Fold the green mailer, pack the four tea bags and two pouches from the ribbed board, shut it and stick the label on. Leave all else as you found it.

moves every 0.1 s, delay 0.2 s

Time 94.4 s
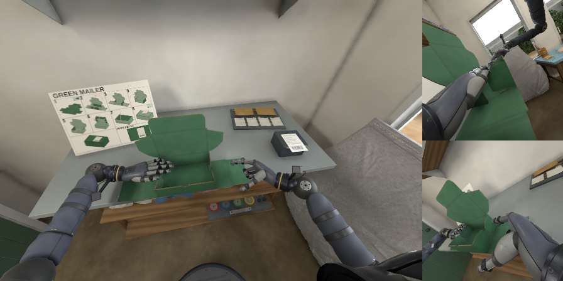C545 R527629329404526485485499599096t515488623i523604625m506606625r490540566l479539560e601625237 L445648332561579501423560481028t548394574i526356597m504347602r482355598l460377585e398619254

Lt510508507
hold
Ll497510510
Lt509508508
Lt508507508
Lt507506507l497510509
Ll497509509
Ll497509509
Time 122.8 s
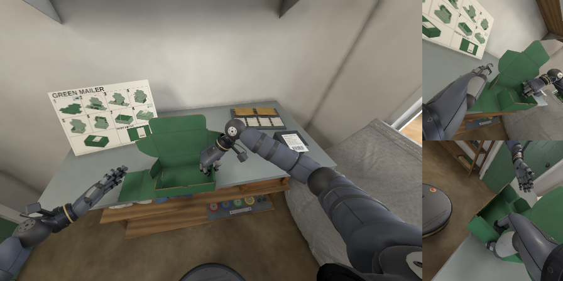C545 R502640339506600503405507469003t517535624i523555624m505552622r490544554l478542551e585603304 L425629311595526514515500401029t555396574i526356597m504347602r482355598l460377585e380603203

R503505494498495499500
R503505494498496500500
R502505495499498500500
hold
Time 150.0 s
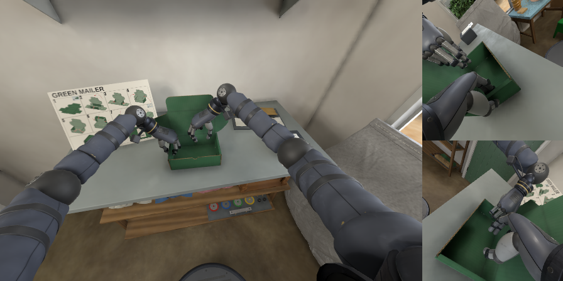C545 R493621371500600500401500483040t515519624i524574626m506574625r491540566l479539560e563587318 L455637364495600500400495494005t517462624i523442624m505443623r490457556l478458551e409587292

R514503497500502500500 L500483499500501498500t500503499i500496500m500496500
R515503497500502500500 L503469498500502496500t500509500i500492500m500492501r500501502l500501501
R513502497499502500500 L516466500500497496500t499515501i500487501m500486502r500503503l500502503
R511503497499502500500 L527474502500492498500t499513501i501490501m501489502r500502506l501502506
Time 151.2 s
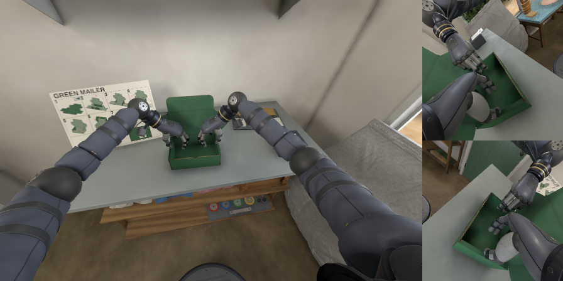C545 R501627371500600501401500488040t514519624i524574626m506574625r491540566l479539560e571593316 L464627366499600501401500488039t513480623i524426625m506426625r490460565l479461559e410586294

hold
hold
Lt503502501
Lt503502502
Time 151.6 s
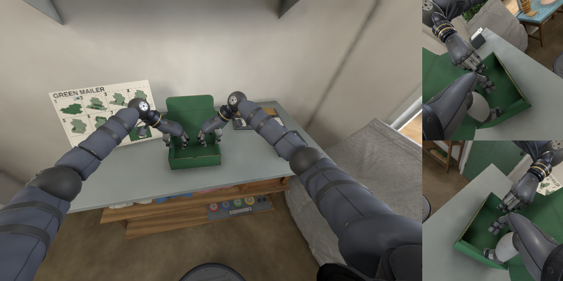C545 R501627371501600501401501488040t514519624i524574626m506574625r491540566l479539560e571592316 L464627365499600501401499488039t514480624i524426625m506426625r490460566l479461560e410586294

R501513501t502502501 L498513502
R501514501 L498515501
R501515502t502502500 L498516501t503502501
Rt503501500
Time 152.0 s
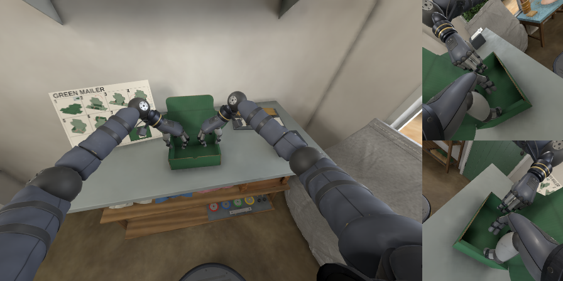C545 R501627371501600501401501488040t514519625i524574626m506574625r491540566l479539560e571592316 L464627366499600501401499488039t514480625i524426625m506426625r490460566l479461560e410586295

R500515502t503501500
Lt504502500
R500514502
R502500501498501501500 L496502501
R504480500498503502500 L495484499498498498500t504502501
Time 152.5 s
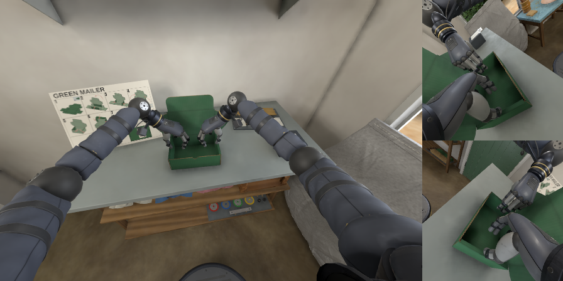C545 R501627371501600501401501488040t514519624i524574626m506574625r491540566l479539560e571592316 L464627366498600501401499488040t514481624i524426625m506426625r490460566l479461560e410586295

R512461497500510502500 L490465494500491498500e477489492
R523453489501519501500t499499500 L483454485501483499500t499499500e464486483
R530457483500524501500 L476457478501478500500t497498499
R532462484500525501500 L475463479500476500500
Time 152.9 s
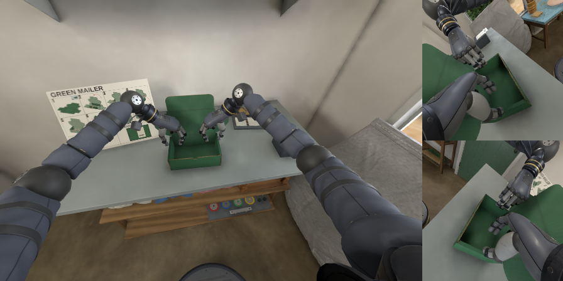C545 R507614367500600500400500504039t517520625i524574626m506574625r491540566l479539560e580590313 L460615361499600500403499475042t518482625i524426625m506426625r490460566l479461560e402582289

R531465488499525500500 L475468481499476499500
R530467488499526500500 L475468482499476499500
R529468484499526500500e532485487 L475469480500476500500
R528468481499525500500 L477469477500476500500
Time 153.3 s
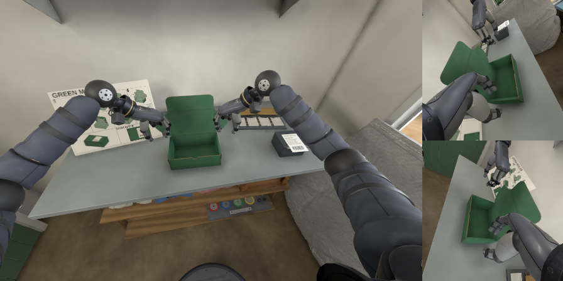C545 R520598361500600500409499541039t516520625i524574626m506574625r491540566l479539560e596587307 L448600353500600500418500442040t515481624i524426625m506426625r490460566l479461560e387577278

R526470479500525500500 L480471474500476500500
R524472479500526500500 L481474474499476500500
R523473478499526500500 L482476473499476500500
R523473477499526500500 L483477472499476500500
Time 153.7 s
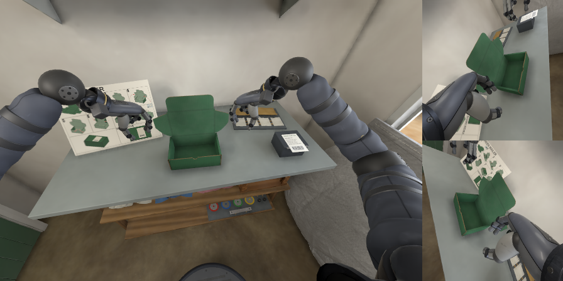C545 R532585353500600501431499572039t516520625i524574626m506574625r491540566l479539560e607580302 L439587343500600501444500417040t515481624i524426625m506426625r490460566l479461560e377572269

R523474476499526500500 L484477471500476500500
R522474476499525500500e511479496 L484477471500476500500
R521475478499524499500e512473496 L484478471499476500500
R519478480499522499500e512467494 L484478471499476500500
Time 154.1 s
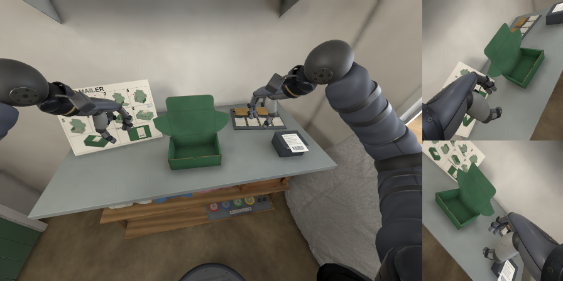C545 R542573343499600501463499593039t516520625i524574626m506574625r491540566l479539560e613572299 L432577330500600501477501403040t515481624i524426625m506426625r490460566l479461560e371566260

R512485487499515500500e510475494 L485479473499477500500
R505494495e503491498 L486480475499479500500
R501499500e500498500 L491487484499486500500
L496495495
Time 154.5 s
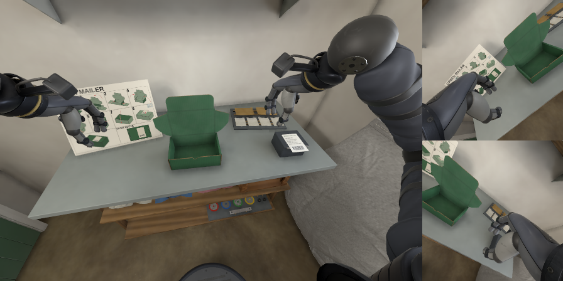C545 R547566337499600500485500599039t516520625i524574626m506574625r491540566l479539560e617563297 L425567318500600500511500401040t515481624i524426625m506426625r490460566l479461560e369559256

R500501501500500500500 L500500500
hold
hold
hold
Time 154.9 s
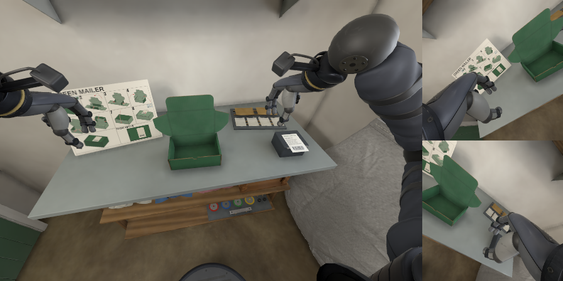C545 R548567337500600500485500599039t516520625i524574626m506574625r491540566l479539560e617563297 L424566316500600500516500401040t515481624i524426625m506426625r490460566l479461560e369558255

R500500499 L500500499
R500499498 L500500499
hold
hold
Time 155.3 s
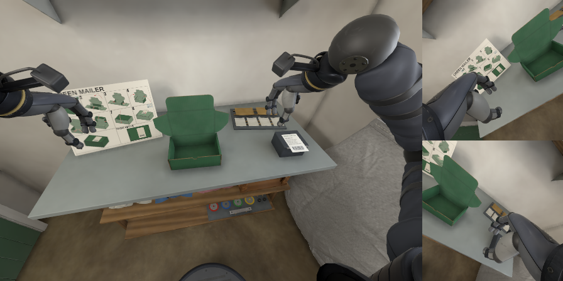C545 R547567336500600500485500599039t516520625i524574626m506574625r491540566l479539560e617563297 L424566316500600500516500401040t515481624i524426625m506426625r490460566l479461560e369558255

hold
hold
B502500495
B507500483
R500500501 L501500500 B513500467
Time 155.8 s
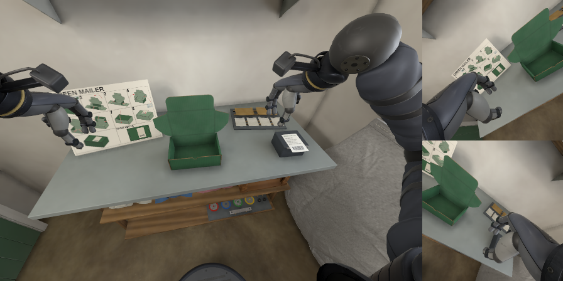C545 R548566336500600500485500599039t516520625i524574626m506574625r491540566l479539560e617563297 L424566316500600500516500401040t515481624i524426625m506426625r490460566l479461560e369558256

B519499451
R502502503 L503500504 B524499439
R503501501 B527498432
B529498428
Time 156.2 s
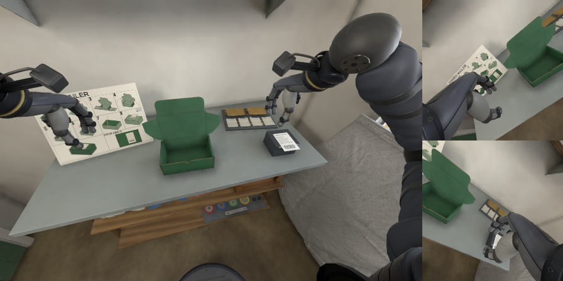C545 R548566336500600500485500599039t516520625i524574626m506574625r491540566l479539560e619563296 L425566316500600500516500401040t515481624i524426625m506426625r490460566l479461560e370558261

B529498427
B527498431
B525498437
B521499447
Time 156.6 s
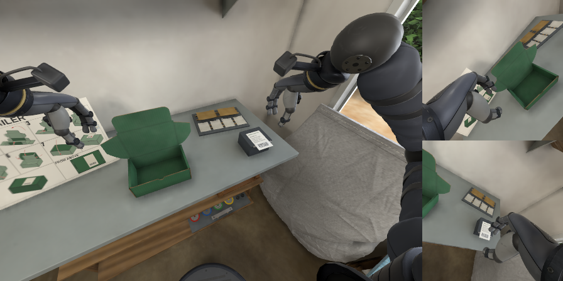C545 R548566336500600500485500599039t516520625i524574626m506574625r491540566l479539560e619562295 L425566316500600499516500401040t515481624i524426625m506426625r490460566l479461560e370558261

R500500499 B516499461
L499500498 B510499476
R498499498
L498500496 B502499509
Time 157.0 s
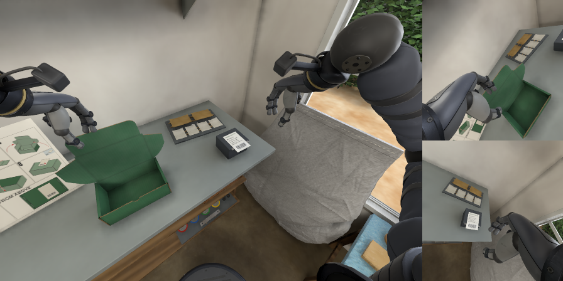C545 R548567336499600500485500599039t516520625i524574626m506574625r491540566l479539560e618563296 L425566316500600499516499401040t515481624i524426625m506426625r490460566l479461560e369558257

L498499497 B505500526
R498499500 L498500499 B509500541
B512500553
R498501503 L498502502 B514500562
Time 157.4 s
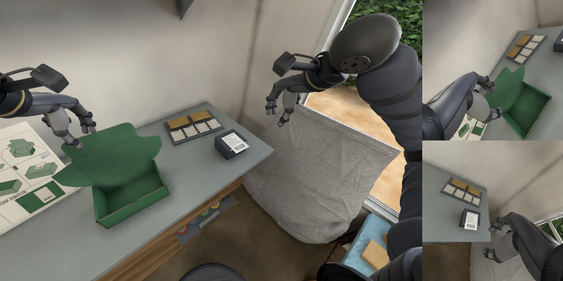C545 R547566336499600500485500599039t516520625i524574626m506574625r491540566l479539560e615563300 L424566316499600500516500401040t515481624i524426625m506426625r490460566l479461560e367558255

B516500569
R499499499 L499499498 B517501573
B516501573
R499500500 B515501567
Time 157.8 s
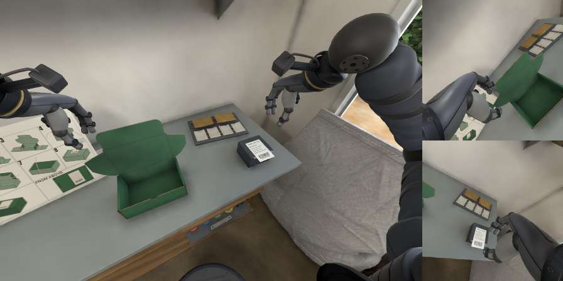C545 R547566336499600500484500599039t516520625i524574626m506574625r491540566l479539560e614563301 L424566316500600499516500401040t515481624i524426625m506426625r490460566l479461560e367558252

B514500558
B511500547
R502500499 B508500535
B504500519
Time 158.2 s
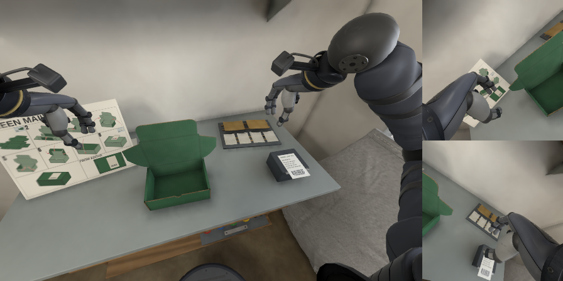C545 R547566336500600500485500599039t516520625i524574626m506574625r491540566l479539560e616563299 L424566316500600500516500401040t515481624i524426625m506426625r490460566l479461560e368558253

L502499500
R502500498
R503500499
R501500500
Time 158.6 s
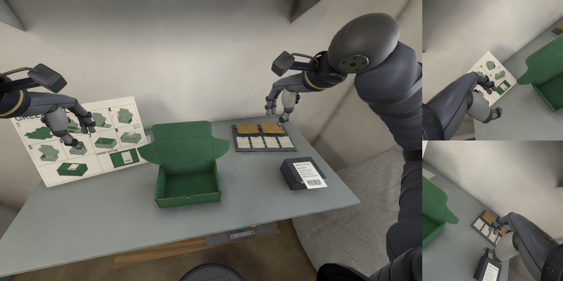C545 R547566336500600500485500599039t516520625i524574626m506574625r491540566l479539560e617563297 L424566316500600500516500401040t515481624i524426625m506426625r490460566l479461560e369558256

hold
hold
hold
hold
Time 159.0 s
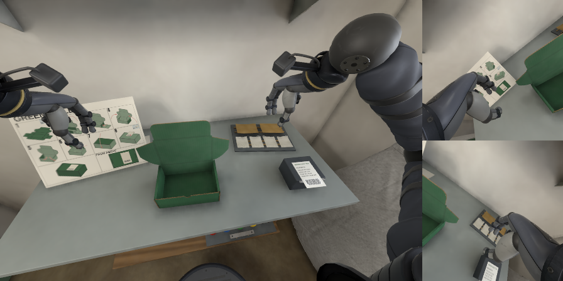C545 R547566336500600500485500599039t516520625i524574626m506574625r491540566l479539560e617563297 L424566316500600500516500401040t515481624i524426625m506426625r490460566l479461560e369558256

hold
Rt499496500i500505501m500502500r499500501
Rt499487501i499515501m500510501r499498512l500499504
Rt499477500i498521500m499521501r498513541l500501525
